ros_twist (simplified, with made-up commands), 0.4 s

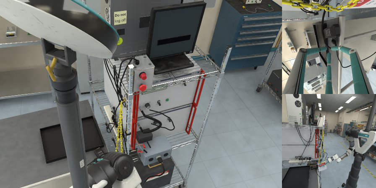R 395 -362 74, 87 -22 -45, -19 68 -70, 18, tips 0 -15 200, 13 8 200, -13 7 199. Base. Camera -455 211 1608, 50 -55 -67, -70 -71 6

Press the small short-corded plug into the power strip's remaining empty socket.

twist: {linear: {x: -0.012, y: -0.009, z: -0.050}, angular: {x: -0.32, y: -0.04, z: 0.18}}
gripper: {position: 0.018}
thumb: {thumb_x: 0.000, thumb_y: 0.000, thumb_z: 0.000}
index: {index_x: 0.000, index_y: 0.000, index_z: 0.000}
middle: {middle_x: 0.000, middle_y: 0.000, middle_z: 0.000}
cmd_vel: {linear: {x: 0.000, y: 0.000}, angular: {z: 0.000}}
